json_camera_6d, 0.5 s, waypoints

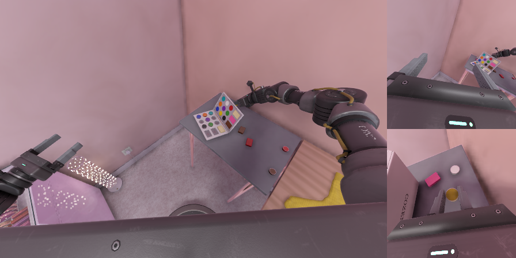R 286 -179 862, -40 -1 91, 81 -47 35, 30. L -454 46 459, 36 -70 62, 93 23 -28, 110. Camera 648, 0 -61 -79
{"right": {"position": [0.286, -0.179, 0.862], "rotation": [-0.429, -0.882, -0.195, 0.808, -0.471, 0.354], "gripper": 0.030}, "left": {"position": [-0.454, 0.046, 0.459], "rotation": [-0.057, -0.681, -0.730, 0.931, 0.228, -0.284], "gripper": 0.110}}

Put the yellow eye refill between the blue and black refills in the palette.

{"right": {"position": [0.238, -0.224, 0.755], "rotation": [-0.489, -0.842, -0.228, 0.738, -0.538, 0.407], "gripper": 0.020}, "left": {"position": [-0.454, 0.047, 0.459], "rotation": [-0.057, -0.681, -0.731, 0.932, 0.226, -0.283], "gripper": 0.110}}
